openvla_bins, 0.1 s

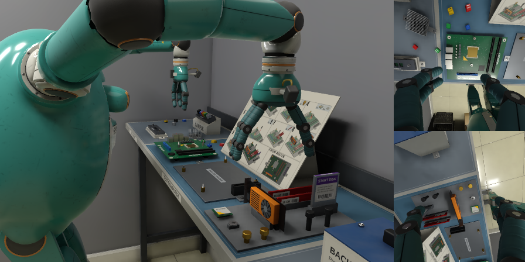R 146 37 639, -2 97 22, -99 2 -14, 126, tips 0 -75 146, 12 74 147, -12 74 147. L -63 -103 1290, -2 98 21, 34 21 -92, 71, tips 0 49 146, 12 -39 147, -12 -39 147. Base. Camera 1223, 2 -97 -23

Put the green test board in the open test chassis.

128 128 128 128 128 128 255 128 128 128 128 128 128 128 128 128 125 138 139 128 128 128 118 128 126 128 128 128 128 128 128 128 128 128 128
